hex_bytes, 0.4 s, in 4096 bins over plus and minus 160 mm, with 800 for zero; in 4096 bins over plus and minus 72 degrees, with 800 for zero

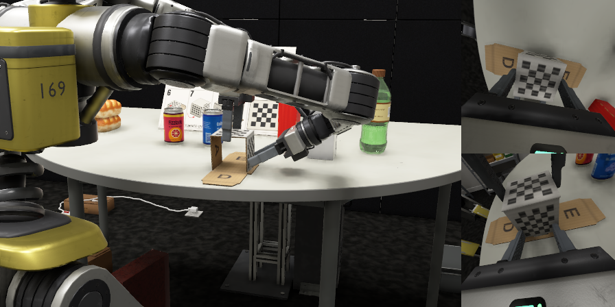R 65 306 1167, -84 50 23, 26 0 97, 56. L 5 249 1185, -6 100 3, 26 -1 97, 82. Base. Camera 338, 0 25 97, 100 -1 0

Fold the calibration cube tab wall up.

8008008008008008007CD7FF80183780983D802745800800800
